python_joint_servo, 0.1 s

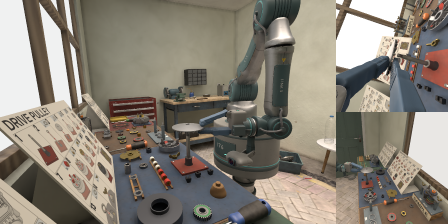R joints -55 44 136 -95 90 90, 446 167 146, 87 -50 0, 0 0 -100, 9. Torso joints 181. Base. Camera 789 606 300, -44 -88 -16, -89 46 -5
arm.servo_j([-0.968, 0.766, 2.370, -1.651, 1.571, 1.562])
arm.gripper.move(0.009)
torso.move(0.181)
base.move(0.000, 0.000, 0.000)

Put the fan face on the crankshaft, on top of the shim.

arm.servo_j([-0.972, 0.782, 2.397, -1.642, 1.578, 1.604])
arm.gripper.move(0.000)
